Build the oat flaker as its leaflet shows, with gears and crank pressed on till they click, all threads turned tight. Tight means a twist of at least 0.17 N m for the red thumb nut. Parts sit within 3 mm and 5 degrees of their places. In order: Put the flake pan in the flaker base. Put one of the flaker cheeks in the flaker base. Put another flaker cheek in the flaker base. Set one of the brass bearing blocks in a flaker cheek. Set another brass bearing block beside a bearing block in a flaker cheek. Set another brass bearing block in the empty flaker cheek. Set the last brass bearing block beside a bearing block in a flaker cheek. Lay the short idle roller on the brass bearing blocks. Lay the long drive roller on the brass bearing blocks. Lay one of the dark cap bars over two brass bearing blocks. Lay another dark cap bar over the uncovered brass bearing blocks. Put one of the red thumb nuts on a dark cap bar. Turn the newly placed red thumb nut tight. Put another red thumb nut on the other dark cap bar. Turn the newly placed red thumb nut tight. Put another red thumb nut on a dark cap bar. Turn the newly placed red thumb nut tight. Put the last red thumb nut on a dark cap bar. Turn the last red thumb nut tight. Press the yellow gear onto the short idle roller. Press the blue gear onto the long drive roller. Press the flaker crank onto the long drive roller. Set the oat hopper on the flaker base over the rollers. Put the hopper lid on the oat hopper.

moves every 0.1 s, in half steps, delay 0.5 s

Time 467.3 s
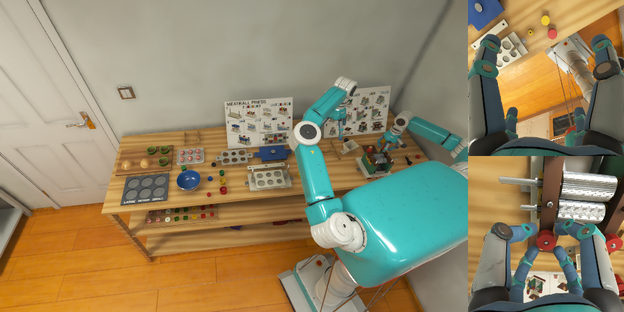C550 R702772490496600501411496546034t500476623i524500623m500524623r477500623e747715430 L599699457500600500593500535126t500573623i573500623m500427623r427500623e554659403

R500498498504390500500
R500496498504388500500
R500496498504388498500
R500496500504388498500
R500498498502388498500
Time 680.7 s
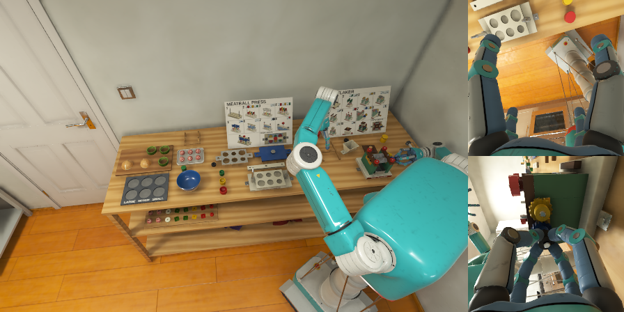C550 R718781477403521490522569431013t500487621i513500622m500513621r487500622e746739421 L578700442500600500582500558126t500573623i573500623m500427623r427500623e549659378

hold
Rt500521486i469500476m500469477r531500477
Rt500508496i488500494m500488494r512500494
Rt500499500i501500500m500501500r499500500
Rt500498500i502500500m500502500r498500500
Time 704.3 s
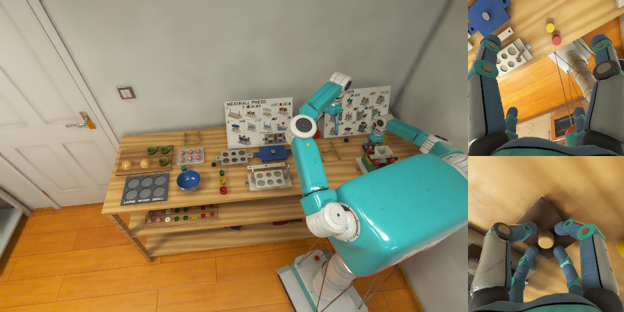C550 R700796514500600500600500500035t500476623i524500623m500524623r476500623e725725448 L597700466500600500594500535126t500573623i573500623m500427623r427500623e552659411

Rt500505500i495500500m500495500r505500500
Rt500505500i495500500m500495500r505500500
Rt500505500i495500500m500495500r505500500
Rt500505500i494500500m500495500r505500500
Rt500505500i494500500m500495500r505500500
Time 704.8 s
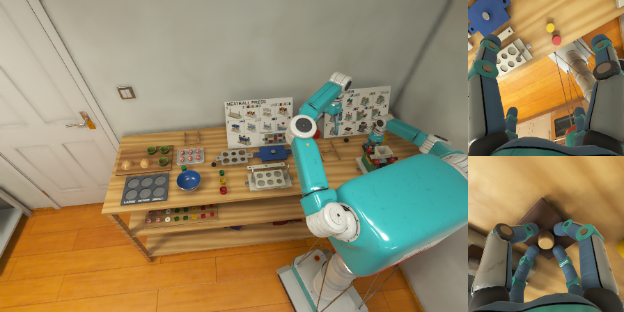C550 R699796514500600500600500500030t500479623i521500623m500522623r478500623e725725448 L597700466500600500594500535126t500573623i573500623m500427623r427500623e552659411

Rt500502499i498500499m500498499r502500499
Rt500505497i492500496m500492496r508500496
Rt500510494i486500491m500486492r514500492
Rt500512493i482500489m500483490r517500490
Ri483500491
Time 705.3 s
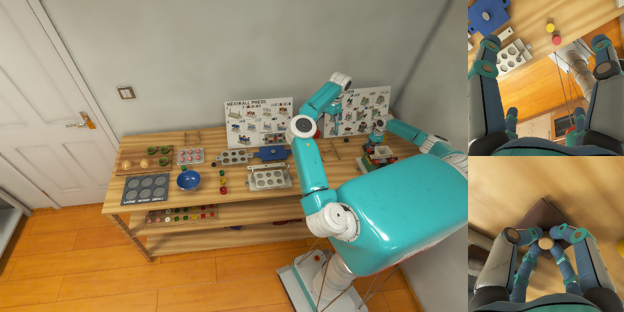C550 R699796514500600500600500500018t500485624i515500624m500516623r484500624e725725448 L597700466500600500594500535126t500573623i573500623m500427623r427500623e552659411

Ri484500491r516500491
hold
hold
R500488498
R500478498
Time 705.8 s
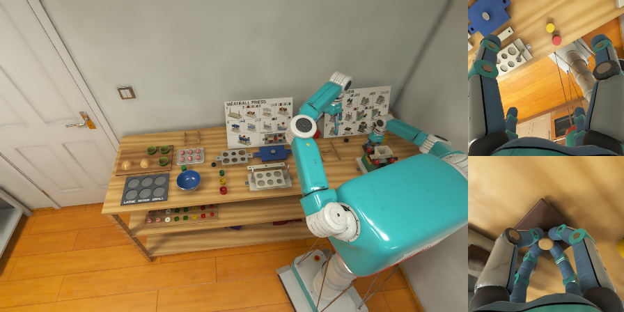C550 R700796514500600500600500500015t500487623i514500623m500515623r486500623e725725448 L597700466500600500594500535126t500573623i573500623m500427623r427500623e552659411

R500460496
R499442492500498500500
R499426484
R497416478500498500500
R496408474500496500500
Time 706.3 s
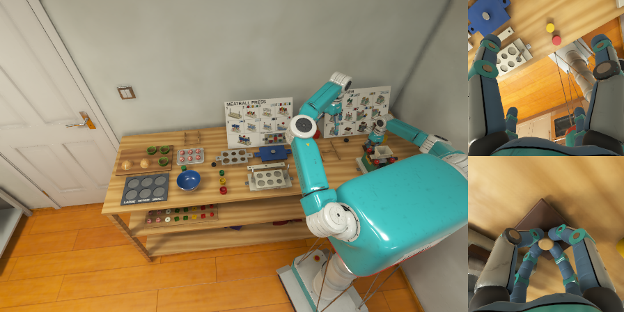C550 R699796514500600500600500500014t500487623i513500623m500514623r486500623e726725448 L597700466500600500594500535126t500573623i573500623m500427623r427500623e552659411

R496406472498496500500
R494406470498496500500
R494406470e526460498
R493416462498496500500e526460496
R491428453
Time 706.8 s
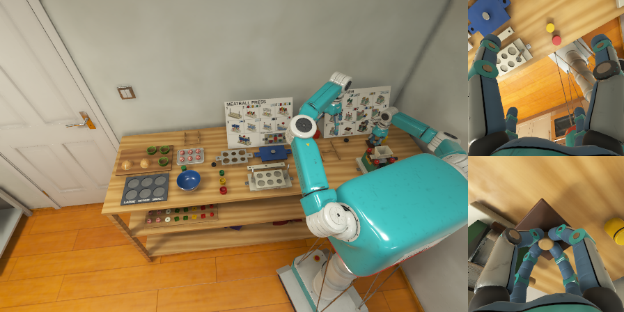C550 R699780511500600500600500501014t500487623i513500623m500514623r486500623e733719447 L597700466500600500594500535126t500573623i573500623m500427623r427500623e552659411

R490448439500496500500
R487470427500496500500
R485488421498496500500
R485500423
R490512439
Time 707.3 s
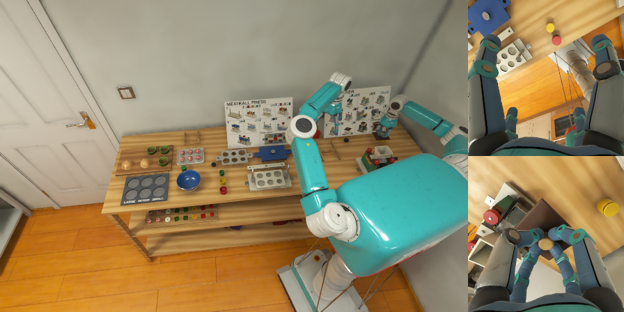C550 R697756502500600499600500505014t500487623i513500623m500514623r486500623e741709445 L597700466500600500594500535126t500573623i573500623m500427623r427500623e552659411

R493516458500498500500
R497516478
R497514490
R500508496
hold
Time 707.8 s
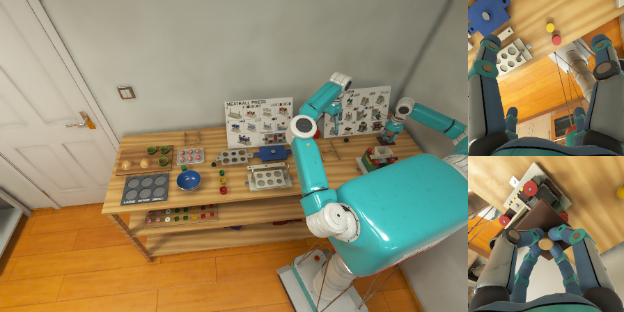C550 R693749483501600499600499509014t500487623i513500623m500514623r486500623e749706439 L597700466500600500594500535126t500573623i573500623m500427623r427500623e552659411

hold
hold
R502498500500500502500
R502502500
R502506498
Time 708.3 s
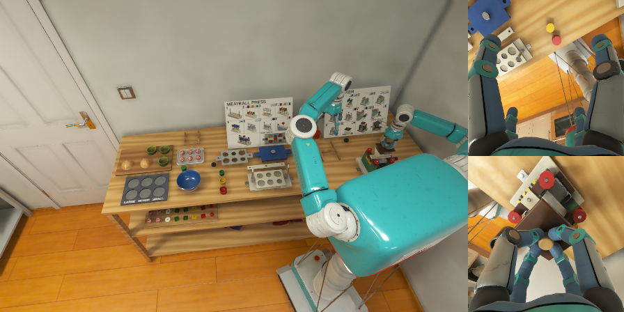C550 R692753477501600499600499509014t500487623i513500623m500514623r486500623e751708436 L597700466500600500594500535126t500573623i573500623m500427623r427500623e552659411

R500508498
R500510498498500502500
R500512498
R502510498500500500500
R502508498
hold
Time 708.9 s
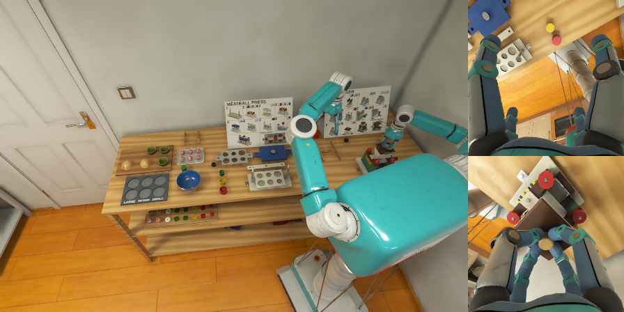C550 R692754477500600498600500509014t500487623i513500623m500514623r486500623e751708436 L597700466500600500594500535126t500573623i573500623m500427623r427500623e552659411

hold
hold
R500498498t500505498i492501496m500491496r508501496
Rt500499500i499500500m500499500r501500500
Rt500498500i501500500m500501500r499500500
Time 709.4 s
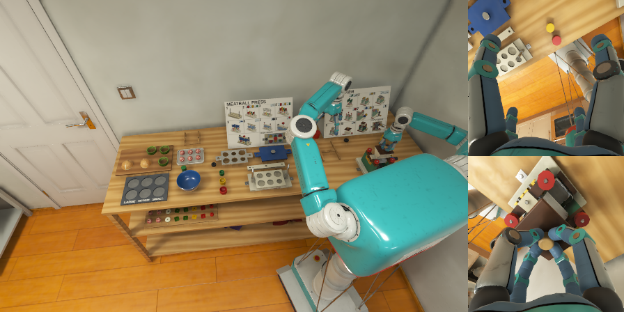C550 R692758477499600498600501509014t500487623i513500623m500514623r486500623e751710435 L597700466500600500594500535126t500573623i573500623m500427623r427500623e552659411

Rt500497500i503500500m500503500r497500500
Rt500497499i504500499m500504499r496500499
Rt500493500i509500500m500508500r492500500
Rt500485500i516500500m500516500r484500500
Rt500481500i519500500m500518500r482500500
Rm500514500r486500500
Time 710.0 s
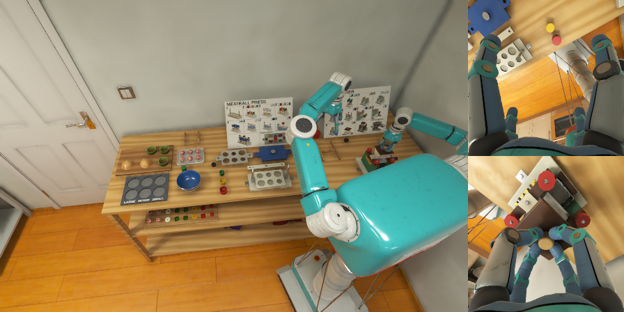C550 R692758477499600498600501509017t500485623i515500623m500516623r485500623e751710435 L597700466500600500594500535126t500573623i573500623m500427623r427500623e552659411

Rt500492500
Ri504500500
hold
Rr499500500
hold
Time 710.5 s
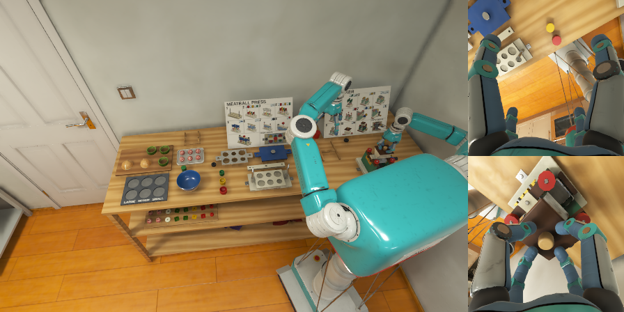C550 R692758477499600498600501509044t500471623i528500623m500529623r472500623e751710435 L597700466500600500594500535126t500573623i573500623m500427623r427500623e552659411

hold
R500496498
R500490498
R500482498
R502466498
R502444498
R500428500
R500420500e503446512
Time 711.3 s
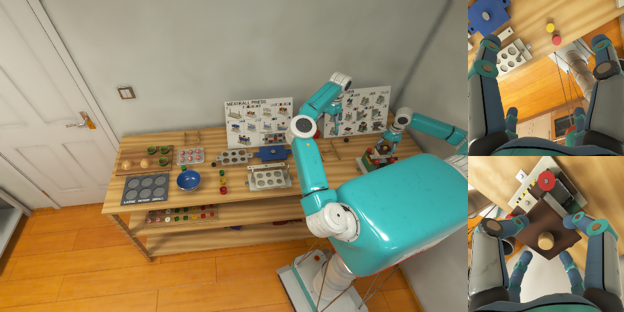C550 R692758477499600498600501509060t500463623i537500623m500536623r464500623e751710435 L597700466500600500594500535126t500573623i573500623m500427623r427500623e552659411

R500430498e507442508
R500448498e502456506
R502470498e502474502
R502486500
hold
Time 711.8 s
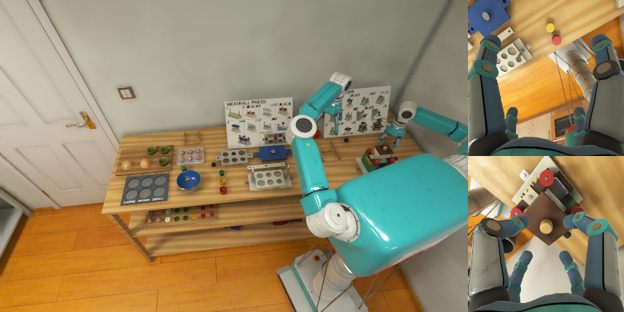C550 R692747477499600498600501509060t500463623i537500623m500536623r464500623e751705437 L597700466500600500594500535126t500573623i573500623m500427623r427500623e552659411

R500498498
hold
hold
hold
hold
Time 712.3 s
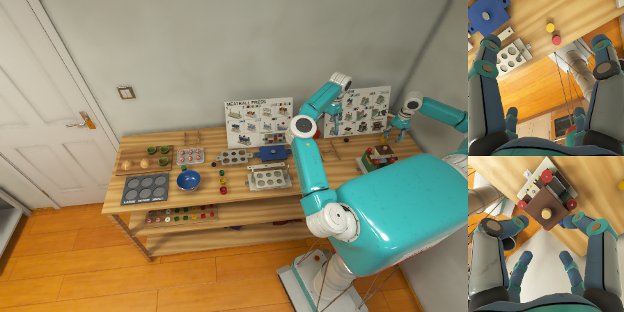C550 R692735477500600498600501509060t500463623i537500623m500536623r464500623e752694438 L597700466500600500594500535126t500573623i573500623m500427623r427500623e552659411

hold
hold
hold
hold
hold
